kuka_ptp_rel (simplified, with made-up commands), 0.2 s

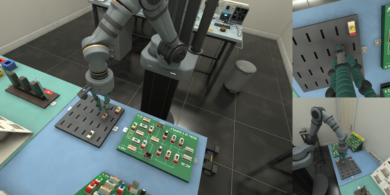R joints -30 65 27 113 -12 46 102, 471 -113 875, 0 0 -100, -51 86 0, 26. Torso joints 709. Base. Camera 843 193 1466, -65 -20 -73, -39 92 9

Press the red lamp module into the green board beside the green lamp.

PTP_REL {A1 0.04, A2 0.04, A3 0.15, A4 -0.01, A5 0.05, A6 -0.19, A7 -0.03}
